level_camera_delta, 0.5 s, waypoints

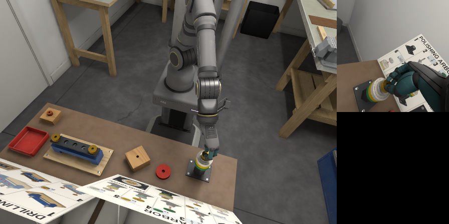R 180 597 335, 1 100 -1, 14 -1 -99, 7, tips 14 31 104, 21 51 106, 5 51 106. Base. Camera 740, 7 77 64, 100 -9 0

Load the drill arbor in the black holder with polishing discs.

R499512502502591500503t499496500i499500500m500499500 B500500500
